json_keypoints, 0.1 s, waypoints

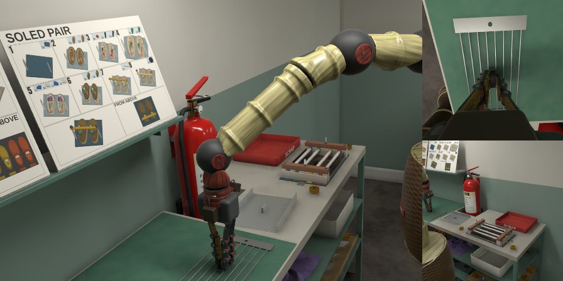R 698 407 29, 1 0 -100, 95 -32 0, 13. Base. Camera 462 1263 645, 25 -91 -32, -97 -23 -9
{"arm": {"points": [697.5, 406.6, 148.7, 682.4, 412.3, 28.7, 714.1, 401.7, 28.8]}, "base": [0.0, 0.0, 0.000]}

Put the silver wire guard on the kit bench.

{"arm": {"points": [696.9, 407.2, 148.7, 674.9, 414.3, 28.6, 720.0, 399.3, 28.9]}, "base": [0.2, 0.2, 0.000]}
